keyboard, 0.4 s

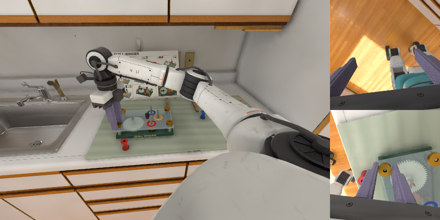R -196 366 422, 0 100 0, 26 0 96, 29. L -314 207 -83, 0 100 0, 62 0 78, 128. Base. Head -51 35. Camera 451, 0 57 82, 100 0 0

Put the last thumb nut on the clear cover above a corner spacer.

R> e42 x29
